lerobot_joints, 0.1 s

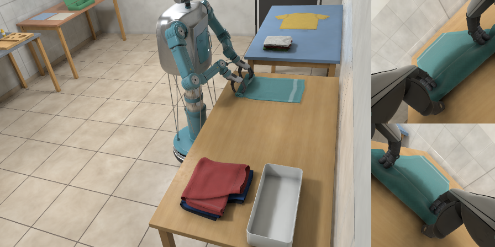R joints 29 29 -73 113 -8 -80 76, 382 -84 820, 7 0 -100, 100 1 7, 40, tips 15 19 125, 21 74 125, 4 74 125. L joints 23 30 -66 114 -10 -78 71, 384 102 819, 8 0 -100, -100 0 -8, 40, tips 15 -19 124, 21 -73 125, 4 -74 125. Torso joints 372. Base. Camera 933 -1927 1971, -39 71 -58, 91 39 -13
{"right_j1.pos": 29.2, "right_j2.pos": 29.0, "right_j3.pos": -73.2, "right_j4.pos": 112.5, "right_j5.pos": -7.9, "right_j6.pos": -80.3, "right_j7.pos": 76.1, "right_grip.pos": 42, "right_thumb_x.pos": 15.3, "right_thumb_y.pos": 18.9, "right_thumb_z.pos": 124.6, "right_index_x.pos": 20.9, "right_index_y.pos": 74.3, "right_index_z.pos": 125.2, "right_middle_x.pos": 3.9, "right_middle_y.pos": 74.1, "right_middle_z.pos": 124.6, "left_j1.pos": 22.7, "left_j2.pos": 30.2, "left_j3.pos": -65.6, "left_j4.pos": 113.7, "left_j5.pos": -10.2, "left_j6.pos": -77.5, "left_j7.pos": 71.3, "left_grip.pos": 41, "left_thumb_x.pos": 14.8, "left_thumb_y.pos": -18.7, "left_thumb_z.pos": 124.2, "left_index_x.pos": 20.9, "left_index_y.pos": -72.9, "left_index_z.pos": 125.1, "left_middle_x.pos": 4.0, "left_middle_y.pos": -74.0, "left_middle_z.pos": 124.5, "t1.pos": 372.4, "forward.pos": 0.0, "left.pos": 0.0, "turn_left.pos": 0.0}

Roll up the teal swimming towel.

{"right_j1.pos": 29.3, "right_j2.pos": 28.9, "right_j3.pos": -73.1, "right_j4.pos": 112.1, "right_j5.pos": -7.4, "right_j6.pos": -80.0, "right_j7.pos": 76.0, "right_grip.pos": 37, "right_thumb_x.pos": 15.3, "right_thumb_y.pos": 24.8, "right_thumb_z.pos": 124.6, "right_index_x.pos": 20.9, "right_index_y.pos": 70.3, "right_index_z.pos": 125.2, "right_middle_x.pos": 3.9, "right_middle_y.pos": 70.1, "right_middle_z.pos": 125.6, "left_j1.pos": 22.8, "left_j2.pos": 30.1, "left_j3.pos": -65.5, "left_j4.pos": 113.0, "left_j5.pos": -9.6, "left_j6.pos": -77.2, "left_j7.pos": 71.1, "left_grip.pos": 38, "left_thumb_x.pos": 14.8, "left_thumb_y.pos": -23.6, "left_thumb_z.pos": 124.2, "left_index_x.pos": 20.9, "left_index_y.pos": -69.9, "left_index_z.pos": 125.1, "left_middle_x.pos": 4.0, "left_middle_y.pos": -70.0, "left_middle_z.pos": 125.6, "t1.pos": 372.0, "forward.pos": 0.1, "left.pos": -0.1, "turn_left.pos": 0.0}
